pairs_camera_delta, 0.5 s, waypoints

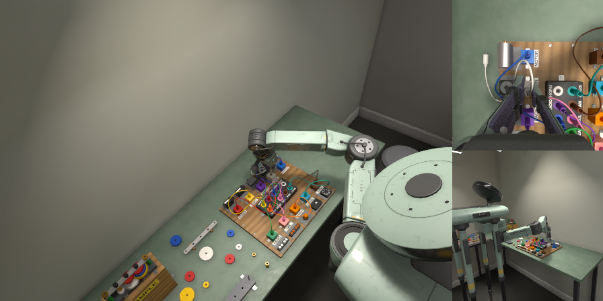R 200 74 1320, 34 46 82, 71 44 -54, 11. Base. Camera 1129, -14 -67 -73

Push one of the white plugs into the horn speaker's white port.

position x=+2 y=+9 z=+10 rotation rx=+0.1 ry=+0.0 rz=-0.1 grip=-5 | base forward=+0 left=+0 turn_left=+0.0
